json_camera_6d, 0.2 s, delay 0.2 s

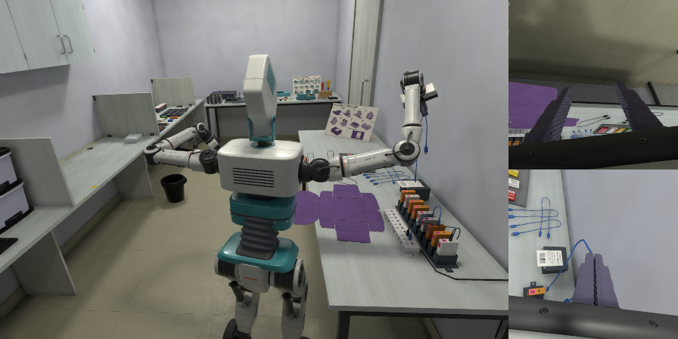R 765 -256 1346, 59 35 73, 81 -30 -51, 1. L -147 -56 1745, 60 65 47, -28 -38 88, 70. Base. Camera 860, -6 -91 -40
{"right": {"position": [0.765, -0.256, 1.346], "rotation": [-0.038, -0.889, 0.457, 0.807, -0.297, -0.510], "gripper": 0.001}, "left": {"position": [-0.147, -0.056, 1.745], "rotation": [-0.751, 0.659, 0.044, -0.278, -0.376, 0.884], "gripper": 0.070}, "base": [0.000, 0.000, 0.000]}

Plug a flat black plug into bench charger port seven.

{"right": {"position": [0.726, -0.286, 1.361], "rotation": [-0.148, -0.859, 0.490, 0.845, -0.367, -0.388], "gripper": 0.000}, "left": {"position": [-0.147, -0.056, 1.745], "rotation": [-0.751, 0.659, 0.044, -0.278, -0.376, 0.884], "gripper": 0.070}, "base": [0.000, 0.000, 0.000]}
